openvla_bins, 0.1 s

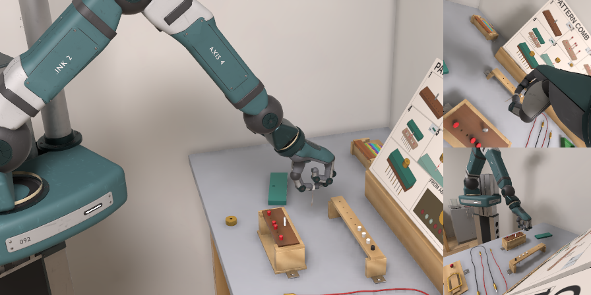R 195 92 1382, 7 89 45, 95 -20 26, 0, tips 18 36 106, 19 55 108, 7 45 64. Base. Camera 837, -6 -89 -44

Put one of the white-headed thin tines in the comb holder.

112 128 131 127 125 126 0 128 128 128 128 128 128 128 128 128 128 128 128
